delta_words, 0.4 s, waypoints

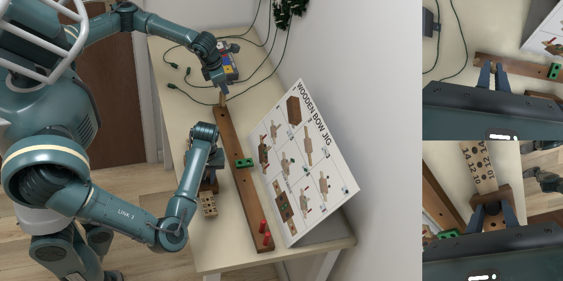R 12 1128 844, 0 100 0, -99 0 -14, 35. L 76 1033 1156, 34 94 9, 21 1 -98, 11. Base. Camera 1185, 2 75 67, 100 -3 0

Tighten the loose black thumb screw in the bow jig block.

R away 1 ccw 17 L right 0 close 11
